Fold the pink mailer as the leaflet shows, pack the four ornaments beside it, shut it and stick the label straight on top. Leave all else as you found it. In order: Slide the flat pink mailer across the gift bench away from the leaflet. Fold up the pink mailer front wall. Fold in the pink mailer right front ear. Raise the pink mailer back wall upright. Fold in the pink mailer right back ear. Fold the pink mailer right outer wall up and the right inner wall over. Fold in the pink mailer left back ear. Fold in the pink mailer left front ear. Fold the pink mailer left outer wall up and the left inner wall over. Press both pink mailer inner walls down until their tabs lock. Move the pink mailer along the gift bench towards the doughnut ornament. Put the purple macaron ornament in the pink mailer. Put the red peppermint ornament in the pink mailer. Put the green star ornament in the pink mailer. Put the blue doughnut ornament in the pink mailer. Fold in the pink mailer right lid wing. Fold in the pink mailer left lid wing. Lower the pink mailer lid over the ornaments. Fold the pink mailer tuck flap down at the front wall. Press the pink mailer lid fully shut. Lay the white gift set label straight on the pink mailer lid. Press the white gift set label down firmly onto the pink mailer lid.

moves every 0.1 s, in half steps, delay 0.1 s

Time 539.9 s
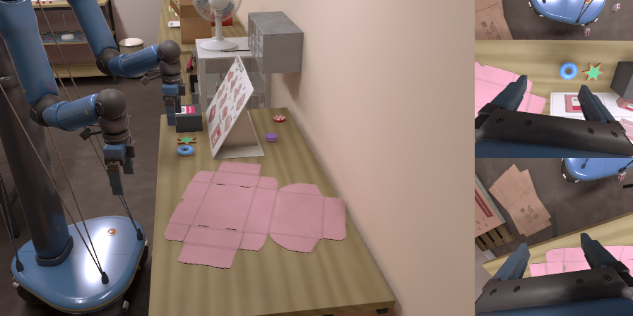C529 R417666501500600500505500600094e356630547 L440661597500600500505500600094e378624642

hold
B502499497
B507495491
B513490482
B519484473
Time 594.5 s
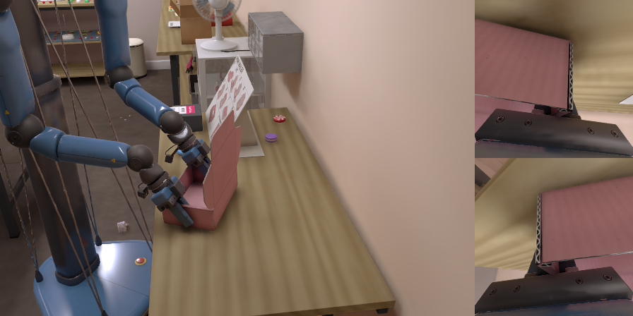C529 R462697499557581484526500597019e351632516 L476696556558580485526500597015e390631622

hold
hold
L500500500
hold
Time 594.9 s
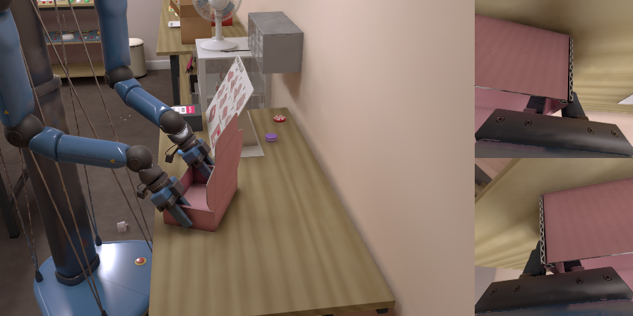C529 R462697499557580485525501597030e350632516 L477696556558580485525500597030e390631622

R500496500 L500496500
R492468502 L492468502
R482440505 L482440505
R478428505 L476428506
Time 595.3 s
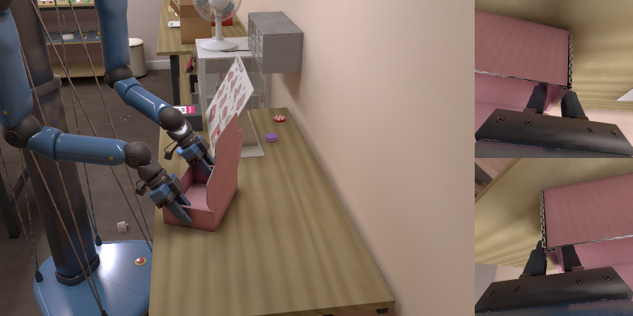C529 R460693499557580485525501597030e349632516 L476691556558580485525500597030e389631623

R479432507 L478432505
R489458504 L488458502
hold
hold
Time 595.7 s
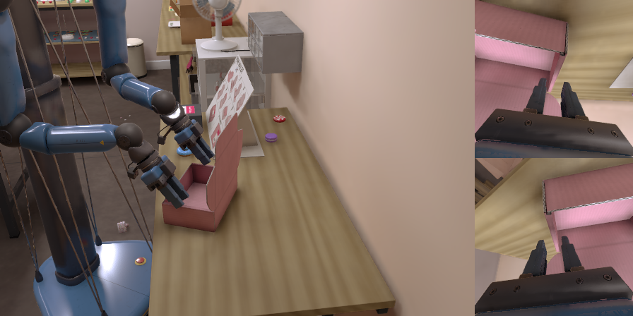C529 R457681501558580485524501597030e344631516 L472680557558580485525500597030e386630627

hold
L500500500
R498498501
L497498499
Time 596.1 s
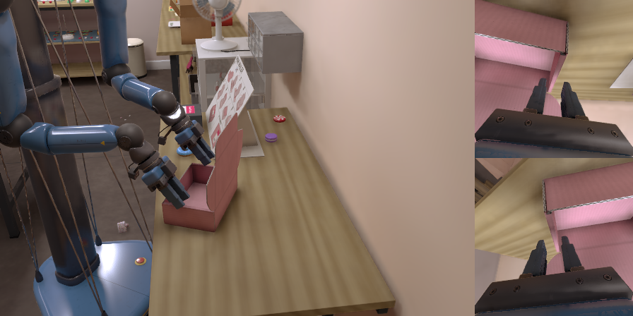C529 R457681500557580485525501597030e344631516 L472680557558580485525500597030e386630626

L497498499
hold
hold
L500498500
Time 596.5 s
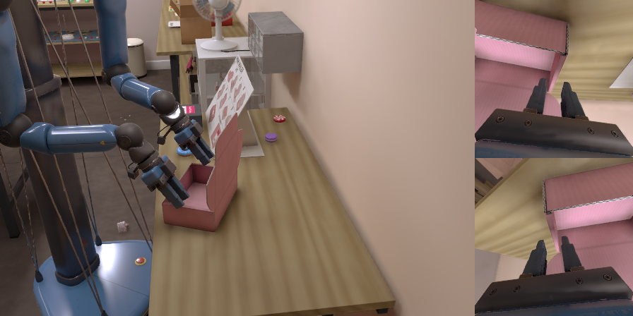C529 R457681501557580485525501597030e344631516 L472680557558580485525500597030e386630627

R500490500e500488500 L500490500e500488500
R500474500e500472500 L500474500e500472500
R500458500e500462500 L500458500e500460500
R500450500e500460500 L498450501e500458500
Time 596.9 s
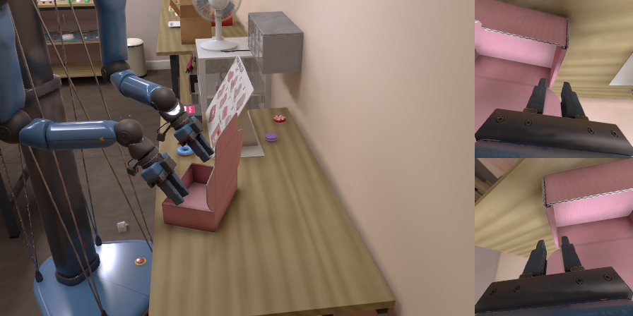C529 R457677501557580485525501597030e344629516 L472676557558580485525500597030e386627627

R500452500e500460500 L498452501e500460500
R500458500e500460500 L500458500e500460500
R500468500e500460500 L500468500e500460500
R500482500e500468500 L500482500e500468500
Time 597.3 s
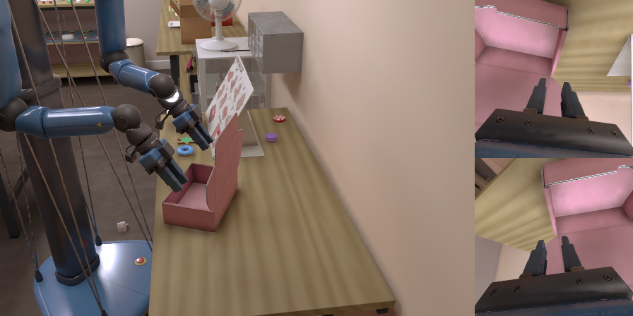C529 R457667501557580485525501597030e344619516 L472666557558580485525500597030e386618627

hold
hold
hold
hold
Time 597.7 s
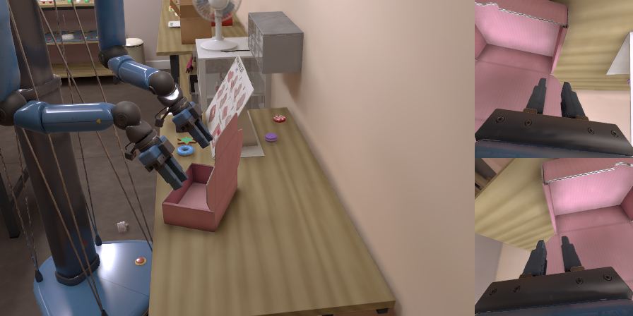C529 R457666501557580485525501597030e344615516 L472664557558580485525500597030e386614627

hold
B501505496
B503516484
B506530469
B508541456
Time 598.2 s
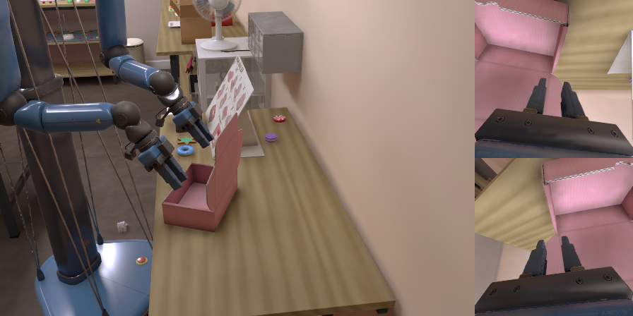C529 R457666500557580484527500596030e344615519 L472664556558580485527499596030e389614628

L508502509 B510548450
B511549449
B510544453
B507534463
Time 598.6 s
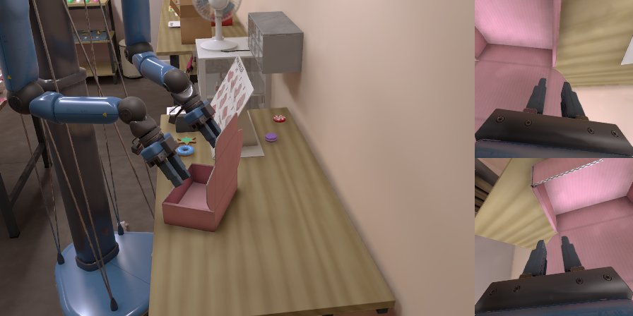C529 R458665504554580475540501592030e349615537 L482664557555580476540500591030e409614639

B504520477
hold
hold
hold
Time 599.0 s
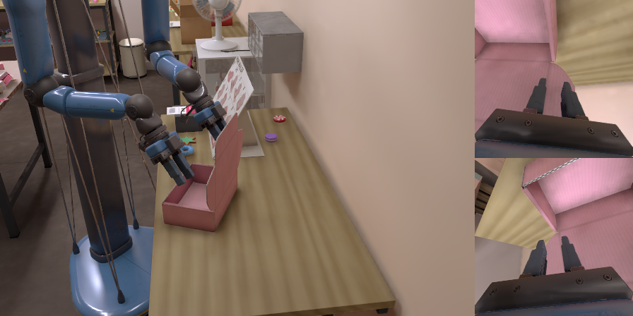C529 R460666504552581471547501588030e353615547 L488665555552580472548500588030e421614643

hold
hold
hold
hold
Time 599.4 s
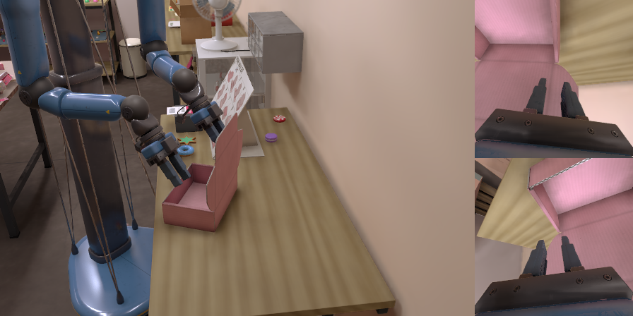C529 R458666503552580472547500588030e352615546 L486664554553580472547500588030e420614643

hold
hold
hold
R499510463501492504500 L507498543510494510500
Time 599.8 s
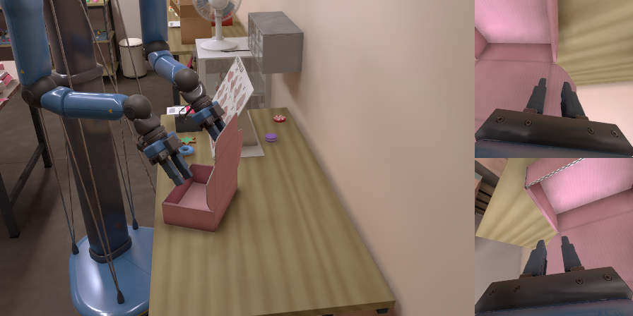C529 R459666504552580472547501588030e352615546 L486664555553580472547500588030e420614643

R500518429504484507500 L515496584518486522500
R500522418505482509500 L522496591520484525500
R499522416504482510500 L525496583520484525500
R498522415503482509500 L531496569522482526500
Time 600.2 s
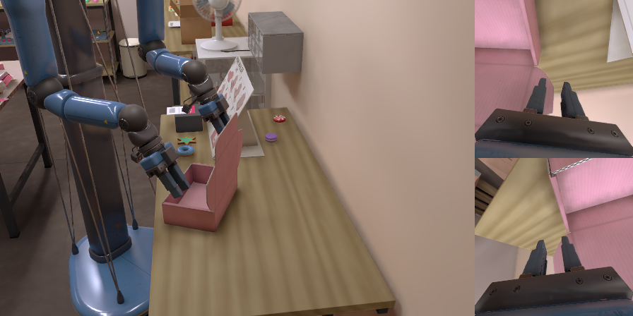C529 R458669491551583479538500592030e359616544 L489664569544588484541496591030e417614643

R497520421504482507500 L539498554522482526540
R499512452503488506500 L548500537522484526540
L556502525522484526540
L559510522520482525540
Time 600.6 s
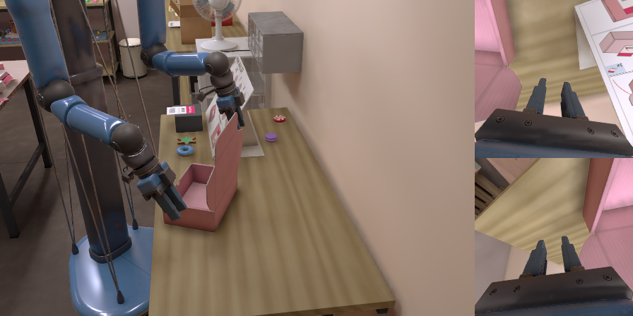C529 R458673476549586487527499596030e369615536 L497663581526597503530489595030e423616632

L556518522520482525530
R499498501 L553526522519482526500
L553532522519482526500
L553536527517482525500
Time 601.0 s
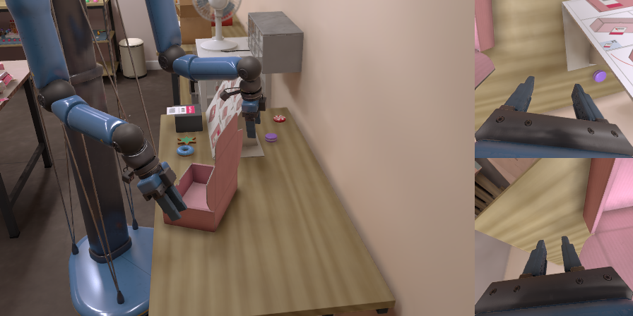C529 R458673476548587487527500596030e369615536 L510668586505598520521480596072e441614619

L554538537515482525500
L550540551510482526500
L549540564508482526500
L535540579508484523500
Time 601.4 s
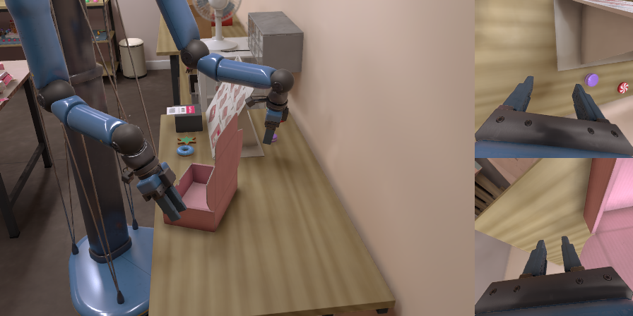C529 R458673476548587487527500596030e369615536 L522676594481594530512472595072e462608611

L519538588509488519500
L502538593509492516500
L489536594509494513500
L485538593503494509500
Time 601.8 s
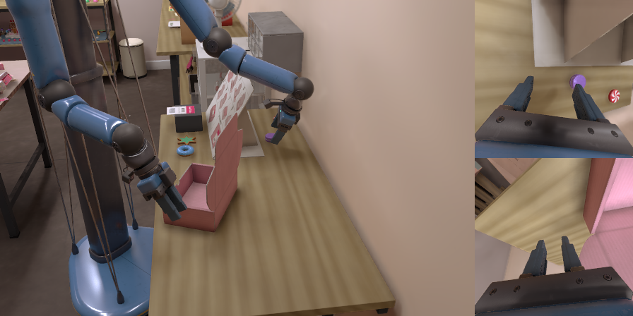C529 R458673476548587487527500596030e369615536 L527685613464587533507467594072e479598613

L484540589496490504500
L490536566489486500500
L497530541485484495500
L501516518490490495500
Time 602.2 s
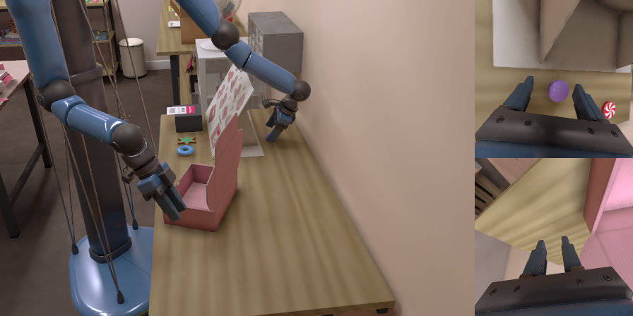C529 R458673476548587487527500596030e369615536 L524693631457586527501470595072e485595622

hold
hold
L499498499500500500500
L500500500
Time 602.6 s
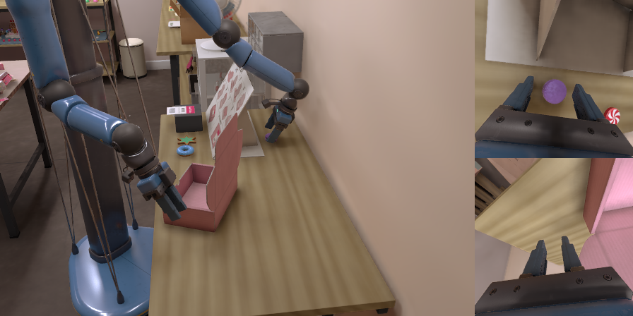C529 R458673476548587487527500596030e369615536 L524696634458588522496475597072e485595625

R500498503
hold
hold
R499500501
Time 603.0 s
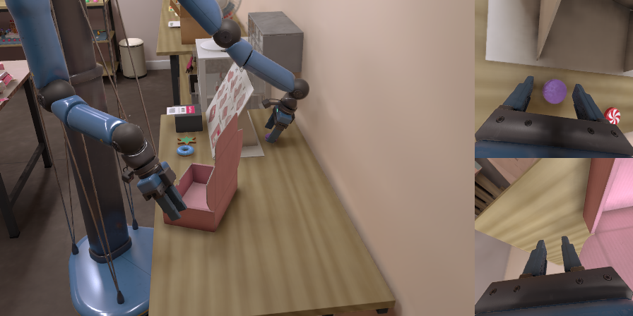C529 R458673476548587487527500596030e369615536 L524696634458588521496475597072e486595625

hold
hold
L504510504486500494500
L508522509472500490497
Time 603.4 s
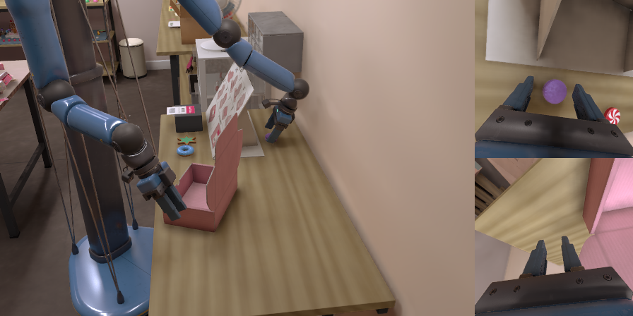C529 R458673476548587487527500596030e369615536 L524696634458588521496475597072e486595625

L508526512468498489500
L510524510471498489500
L505514506482500492497
hold
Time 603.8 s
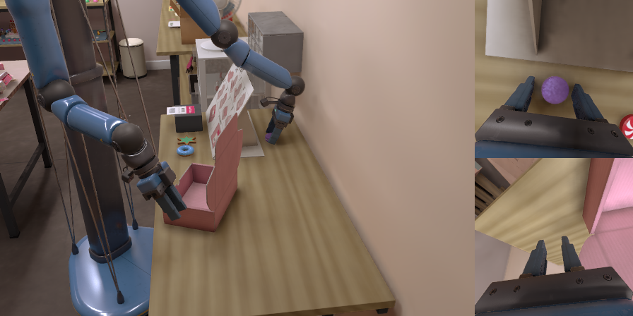C529 R458673476548587487527500596030e369615536 L526701636465594501494497600069e484596631

L499500499501500499497
L499500499501500499500
L500500500500500500497
hold
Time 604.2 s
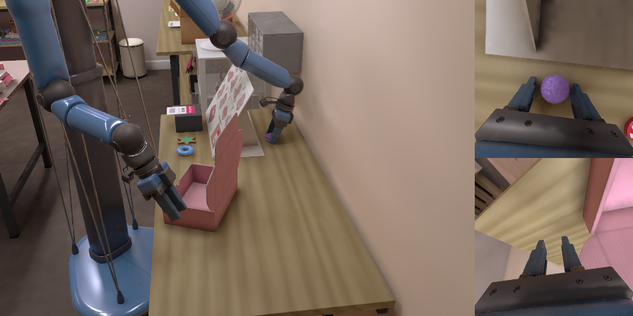C529 R458673476548587487527500596030e369615536 L526701636467594499494499600063e482598632

L501500501500500500497
L500500500
L500498500500500500497
hold
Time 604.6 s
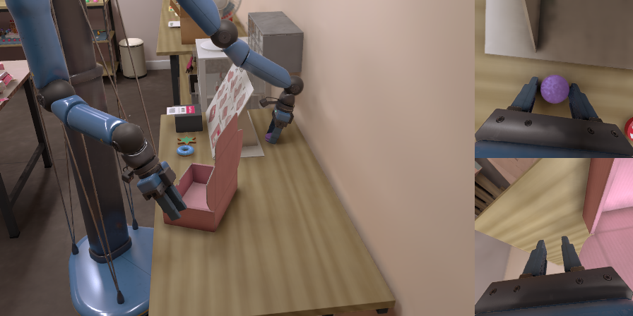C529 R458673476548587487527500596030e369615536 L526702636467594499494499600057e483597632

L500498500500500500497
hold
L500500500500500500497
hold
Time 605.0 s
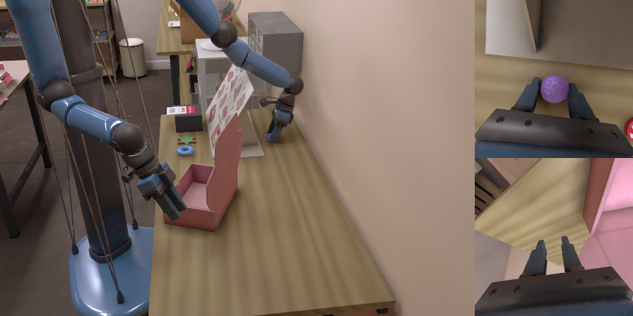C529 R458673476548587487527500596030e369615536 L526701636466594499494499600051e483597632

L499500499500500500497
L499496484501502501500
L498490466503504503500
L500482438505508506500
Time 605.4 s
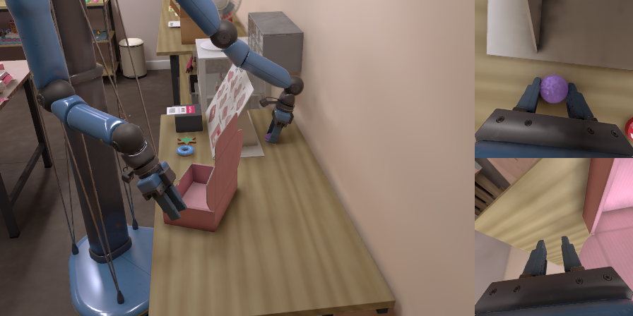C529 R458673476548587487527500596030e369615536 L526701635466594499495499600048e483597631

L499474414507510510500
L499464402508510509500
L495456401507508507500
L488450405506506503500
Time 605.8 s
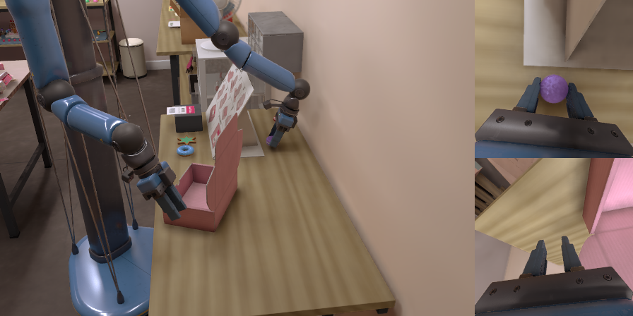C529 R458673476548587487527500596030e369615536 L526697620462592505501495600048e484596621

L486444409
L474444413502502496500
L461446416499502493500
L439456428495504488500
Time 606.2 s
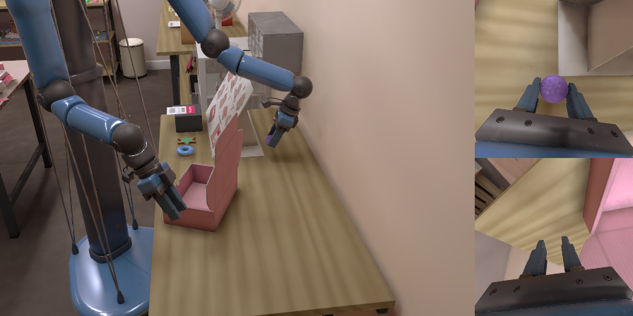C529 R458673476548587487527500596030e369615536 L524685599461591511505490599048e474602613

L422466442489506485500
L408470457486508485500
L402472474484508485500
L396478482483508488500
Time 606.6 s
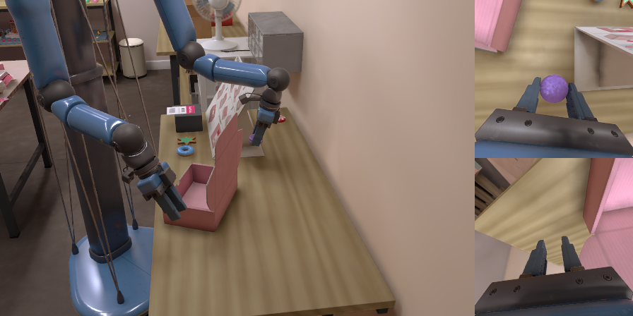C529 R458673476548587487527500596030e369615536 L507675583472596507509495599048e452612615

L396482485485508490500
L404494467488508492500
L416508442493510495500
L429518424500512500500
